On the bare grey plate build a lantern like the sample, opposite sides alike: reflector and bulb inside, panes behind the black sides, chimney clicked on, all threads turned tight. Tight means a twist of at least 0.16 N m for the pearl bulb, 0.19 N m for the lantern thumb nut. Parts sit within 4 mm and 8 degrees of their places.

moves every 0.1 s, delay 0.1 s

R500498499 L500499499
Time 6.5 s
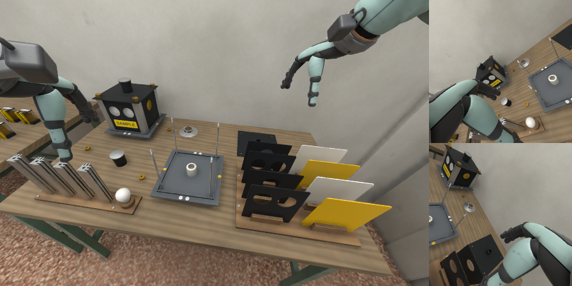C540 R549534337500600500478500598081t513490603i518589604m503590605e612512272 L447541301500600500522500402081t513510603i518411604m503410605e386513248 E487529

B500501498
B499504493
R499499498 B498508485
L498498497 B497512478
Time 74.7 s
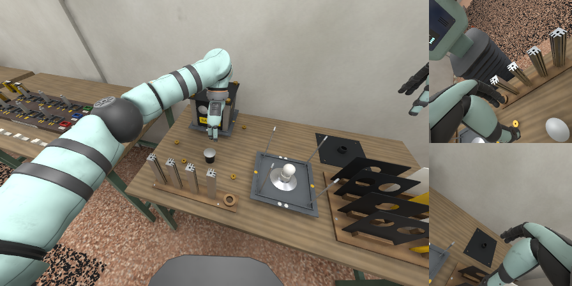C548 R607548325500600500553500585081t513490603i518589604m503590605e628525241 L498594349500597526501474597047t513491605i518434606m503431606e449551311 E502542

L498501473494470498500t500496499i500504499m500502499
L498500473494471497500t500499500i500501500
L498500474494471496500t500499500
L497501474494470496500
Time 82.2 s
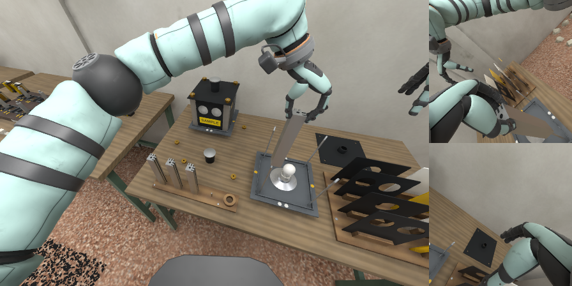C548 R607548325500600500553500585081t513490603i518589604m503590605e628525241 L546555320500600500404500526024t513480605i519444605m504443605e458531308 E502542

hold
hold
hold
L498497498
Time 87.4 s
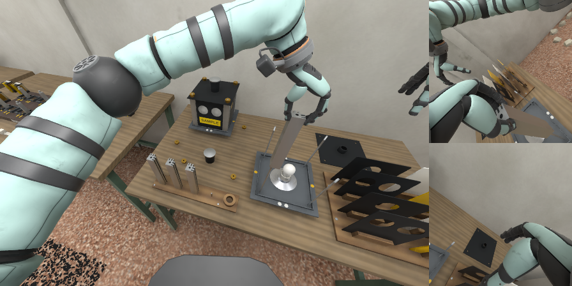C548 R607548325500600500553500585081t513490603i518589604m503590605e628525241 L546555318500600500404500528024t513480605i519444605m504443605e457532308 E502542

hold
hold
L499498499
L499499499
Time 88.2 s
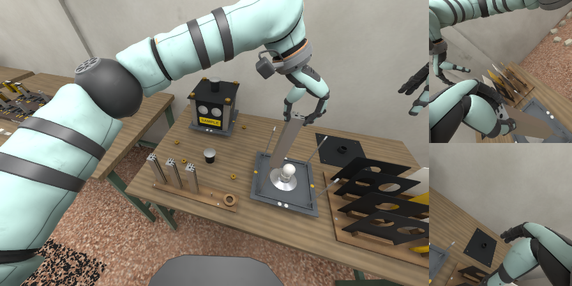C548 R607548325500600500553500585081t513490603i518589604m503590605e628525241 L546556319500600500404500529024t513480605i519444605m504443605e457533308 E502542

L499503499
L499502499
hold
hold
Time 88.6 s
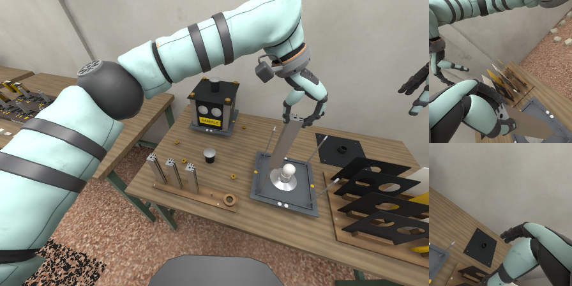C548 R607548325500600500553500585081t513490603i518589604m503590605e628525241 L546558319500600500404500529024t513480605i519444606m504443605e457534308 E502542

hold
L497511496501500499500e494505502
L496526494503499498500
L496538495503499498500
L496546496502500499500
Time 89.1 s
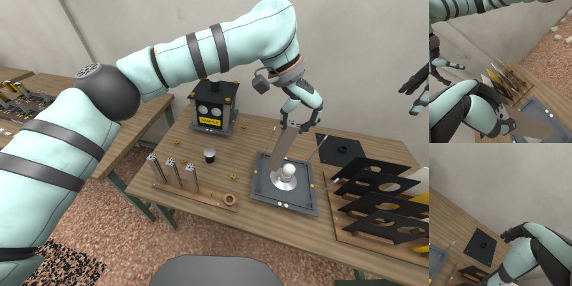C548 R607548325500600500553500585081t513490603i518589604m503590605e628525241 L546562318501600502404500528024t513480605i519444606m504443605e454536310 E502542

L497550497
L499550498501500499500
L499548498
L499545498
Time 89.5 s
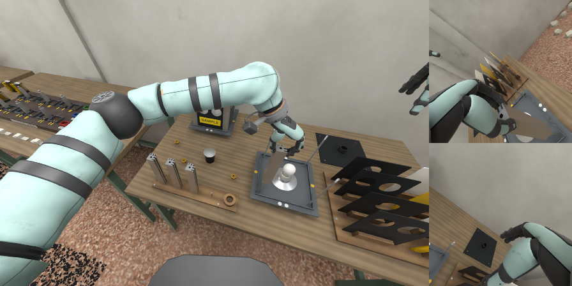C548 R607548325500600500553500585081t513490603i518589604m503590605e628525241 L545586317503600505404501528024t514480605i519444605m504443605e451550311 E502542

L499534498
L498523499
L498515498
L499509498
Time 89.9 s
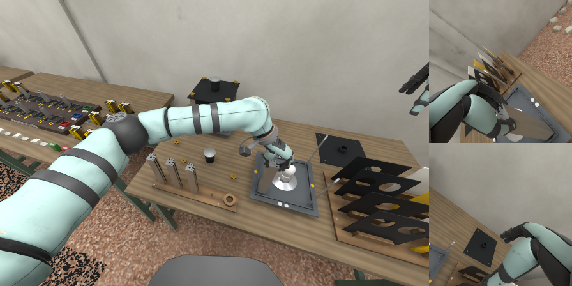C548 R607548325500600500553500585081t513490603i518589604m503590605e628525241 L545601317503600505404502528024t514480605i519444606m504443605e450561310 E502542

L499504499
hold
hold
hold
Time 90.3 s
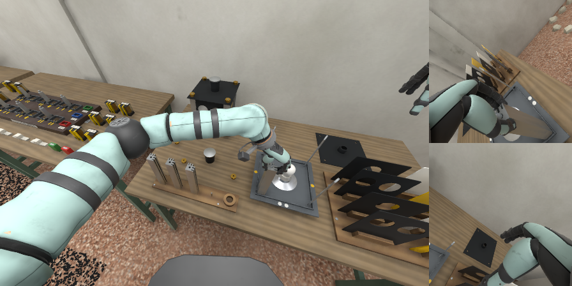C548 R607548325500600500553500585081t513490603i518589604m503590605e628525241 L545606317503600505404501528024t514480605i519444605m504443605e450563310 E502542

hold
L499498499t500486496i499510497m500505498
L499499499t500495499i500503499m500502499
Lt500501500i500499500m500499500
Lt500501500m500498500
Lt500502500i500498500m500498500
Lt500502500i500498500m500498500
L499497499t500504500i500496500m500496500
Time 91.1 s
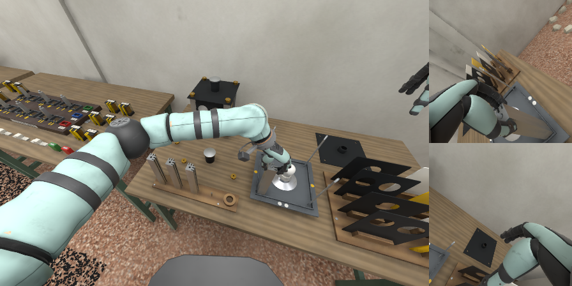C548 R607548325500600500553500585081t513490603i518589604m503590605e628525241 L545606317503600505404501528029t513482605i519441606m504441605e450563310 E502542

L499493499m500497500
L499484499t500502500i500497500
L498475499t499500500
L495470499500498500500t500499500i499500500
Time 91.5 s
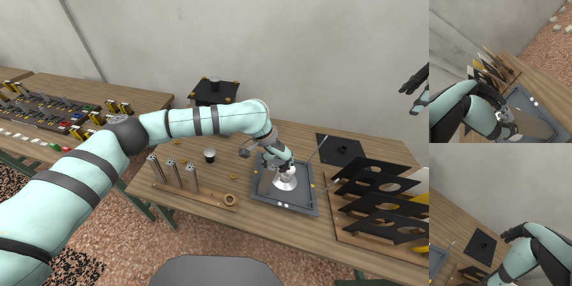C548 R607548325500600500553500585081t513490603i518589604m503590605e628525241 L545601317503600505404501528035t513485605i519437606m504437605e451561310 E502542

L490469499500494500500t500501500i499498500m500498500
L478479501499486500500t500502500i499497500m500497500
L466491502499478500500e463481502
L458499503499473500500
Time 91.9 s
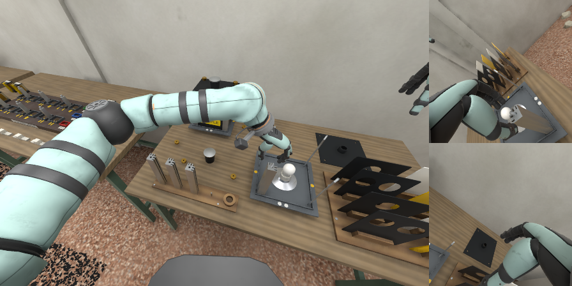C548 R607548325500600500553500585081t513490603i518589604m503590605e628525241 L538592318502600505401501512038t513486605i518435606m504435605e444553312 E502542

L454502503498471500500
L454503503498470501500
L454502503498469501500
L454502503499469500500
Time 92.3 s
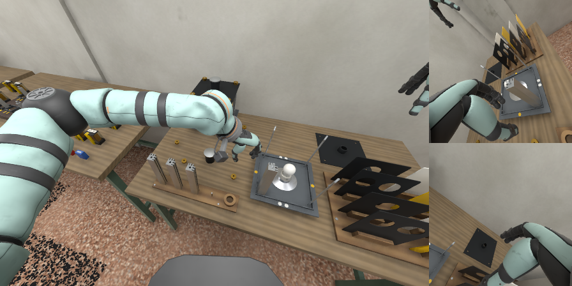C548 R607548325500600500553500585081t513490603i518589604m503590605e628525241 L519593320500600504405501468040t513487605i518434606m504434605e425545310 E502542

L454503503499469500500
L454503504499469500500
L453503504499469500500
L453503504499469500500
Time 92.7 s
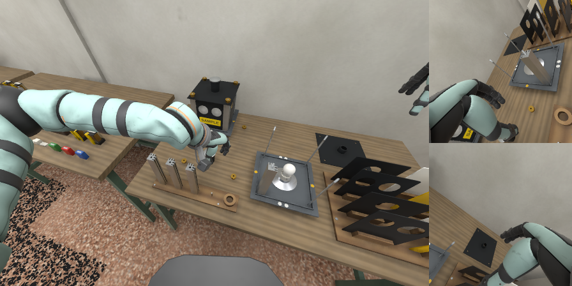C548 R607548325500600500553500585081t513490603i518589604m503590605e628525241 L499595322500600502430502429040t513487605i518434606m504434605e410541305 E502542

L455505504498470500500
L463513503499475500500
L472521502499481501500
L483522501499488501500
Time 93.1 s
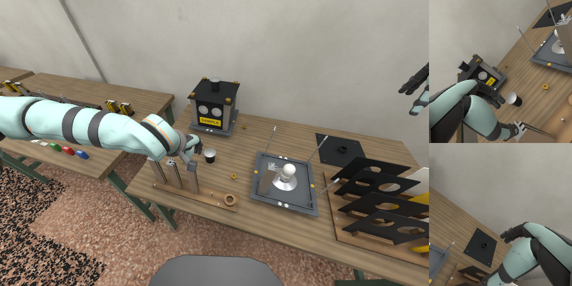C548 R607548325500600500553500585081t513490603i518589604m503590605e628525241 L482599324501600501463501407040t513487605i518434606m504434605e400540300 E502542

L492519500500495501500
L497511499
L499503499
L500499499500500500500
